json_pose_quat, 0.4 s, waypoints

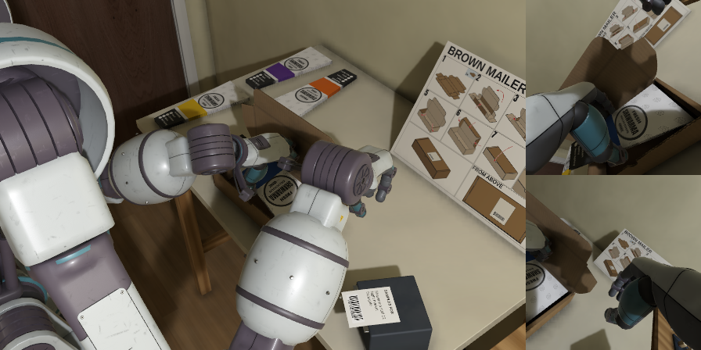R 532 -299 983, 16 5 -99, 95 25 17, 26, tips 21 35 153, 30 81 154, 6 82 155. L 489 -53 904, 19 29 -94, -98 2 -20, 77, tips 22 -6 153, 30 -104 155, 5 -103 155. Base. Camera -53 -816 1762, 42 61 -67, 79 -61 -7
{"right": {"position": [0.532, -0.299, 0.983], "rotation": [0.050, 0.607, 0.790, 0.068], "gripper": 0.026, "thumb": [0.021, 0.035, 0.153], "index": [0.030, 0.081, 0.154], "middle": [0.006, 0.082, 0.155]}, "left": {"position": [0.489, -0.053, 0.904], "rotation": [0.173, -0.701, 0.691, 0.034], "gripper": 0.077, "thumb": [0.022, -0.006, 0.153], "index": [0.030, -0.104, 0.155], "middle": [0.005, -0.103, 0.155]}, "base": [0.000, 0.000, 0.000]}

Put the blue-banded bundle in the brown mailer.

{"right": {"position": [0.532, -0.298, 0.983], "rotation": [0.051, 0.607, 0.790, 0.069], "thumb": [0.022, 0.034, 0.153], "middle": [0.006, 0.081, 0.154]}, "left": {"position": [0.491, -0.052, 0.882], "rotation": [0.173, -0.700, 0.692, 0.033], "gripper": 0.062, "thumb": [0.024, -0.036, 0.151], "index": [0.030, -0.087, 0.154], "middle": [0.006, -0.094, 0.153]}}
